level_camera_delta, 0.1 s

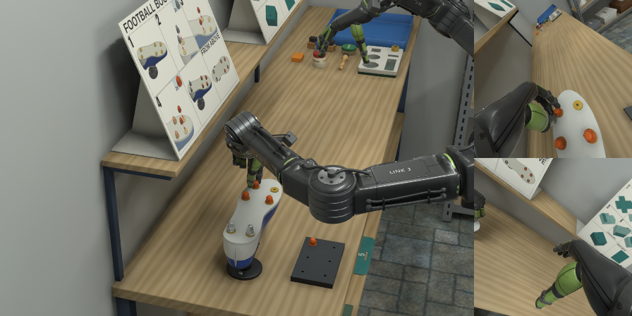R 272 713 1781, 0 100 0, -92 0 39, 96, tips 15 -12 123, 21 106 124, 4 106 125, -13 107 122, -28 104 102. L 38 932 1523, -1 100 1, -13 1 -99, 0, tips 9 -39 123, 25 -58 126, 5 -50 123, -10 -43 56, -22 -42 51. Base. Camera 1074, 0 49 87, 100 0 0

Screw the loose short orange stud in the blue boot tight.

R500500500 L505501499499501498500t509481493i497514495m500506497r500501500l500500500 B500500500
